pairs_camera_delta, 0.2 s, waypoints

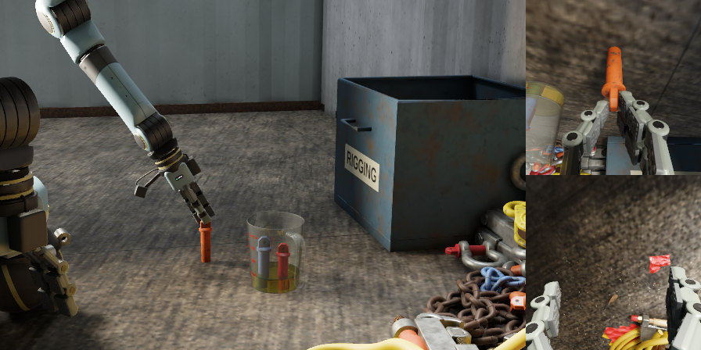R -259 165 763, -1 97 25, 54 -21 82, 104. L -129 97 1667, 47 83 30, -17 -25 95, 11. Camera 614, 0 -97 -25

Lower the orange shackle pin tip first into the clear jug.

L: grip=-11
